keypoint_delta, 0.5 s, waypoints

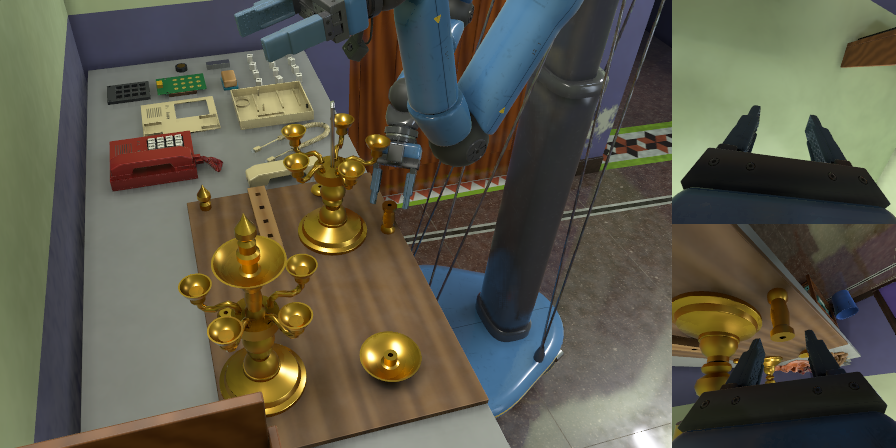R 115 860 1045, -16 76 -63, 97 0 -25, 58. L -88 337 717, -85 17 -50, 51 0 -86, 64. Base. Camera 955, 0 66 75, 100 0 0

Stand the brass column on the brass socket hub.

R500514500536499491463499510 L500500500 B500500500
